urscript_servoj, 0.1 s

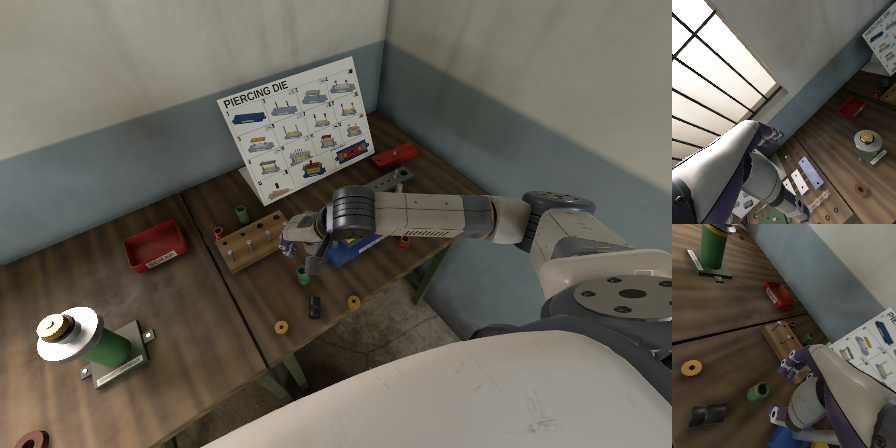R joints 41 48 -65 124 37 -63 32, 447 -100 954, 0 0 -100, 78 62 0, 44, tips 14 17 124, 24 76 125, 6 76 125, -10 40 66, -22 39 59. L joints -1 87 58 103 92 -110 11, 358 515 1380, 0 0 -100, -100 0 0, 96, tips 15 12 123, 21 -106 124, 4 -106 125, -13 -107 122, -28 -104 102. Torso joints 810. Base. Head -24 53. Camera 118 -30 1513, 55 -24 -80, -41 -91 0
servoj([0.7132, 0.8340, -1.1407, 2.1566, 0.6476, -1.0948, 0.5664]) # right
rq_move(139) # right
set_thumb([0.014, 0.017, 0.124]) # right
set_index([0.024, 0.076, 0.125]) # right
set_middle([0.006, 0.076, 0.125]) # right
set_ring([-0.010, 0.040, 0.066]) # right
set_little([-0.022, 0.039, 0.059]) # right
servoj([-0.0135, 1.5120, 1.0077, 1.7958, 1.6029, -1.9205, 0.1854]) # left
rq_move(0) # left
set_thumb([0.015, 0.012, 0.123]) # left
set_index([0.021, -0.106, 0.124]) # left
set_middle([0.004, -0.106, 0.125]) # left
set_ring([-0.013, -0.107, 0.122]) # left
set_little([-0.028, -0.104, 0.102]) # left
set_torso([0.810])
set_base([0.000, 0.000, 0.0000])
set_head([-0.4200, 0.9295])

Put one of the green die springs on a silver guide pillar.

servoj([0.6755, 0.8057, -1.1704, 2.1157, 0.6030, -1.0457, 0.5392]) # right
set_thumb([0.015, 0.017, 0.124]) # right
set_middle([0.006, 0.077, 0.125]) # right
set_little([-0.021, 0.039, 0.059]) # right
servoj([-0.0134, 1.5120, 1.0077, 1.7968, 1.6036, -1.9201, 0.1868]) # left
